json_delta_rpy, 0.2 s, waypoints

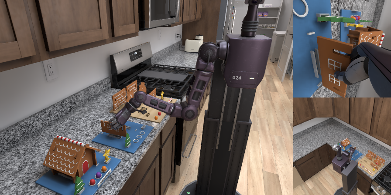R 248 -597 992, -9 -73 -68, 99 2 -15, 2, tips 13 31 104, 18 47 106, 4 45 105, -11 42 102, -24 43 92. Base. Camera 1054 -219 1544, -88 -23 -41, -24 97 -1

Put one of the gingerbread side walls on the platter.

{"arm": {"position": {"x": -1.7, "y": 0.2, "z": -3.6}, "rotation": {"roll": 0.0, "pitch": -1.3, "yaw": -0.5}, "grip": 0.00, "thumb": {"thumb_x": -1.6, "thumb_y": 11.0, "thumb_z": -4.0}, "index": {"index_x": -0.4, "index_y": -7.5, "index_z": -2.6}, "middle": {"middle_x": -0.4, "middle_y": -1.8, "middle_z": -1.2}, "ring": {"ring_x": 0.4, "ring_y": -1.7, "ring_z": -0.8}, "little": {"little_x": 0.0, "little_y": 0.6, "little_z": 0.0}}, "base": {"forward": 0.1, "left": 0.0, "turn_left": 0.0}}
